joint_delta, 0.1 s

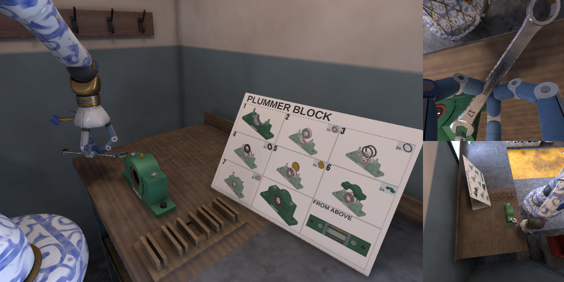R joints 8 16 39 117 -12 53 10, 392 165 942, -4 -1 -100, 88 47 -5, 10, tips 0 -22 133, 7 5 132, -7 4 133. Torso joints 497. Base. Camera 51 -475 1292, 75 50 -43, 56 -83 1

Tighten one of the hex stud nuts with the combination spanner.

R515518517485483520509490t500504498i496497497m504497497
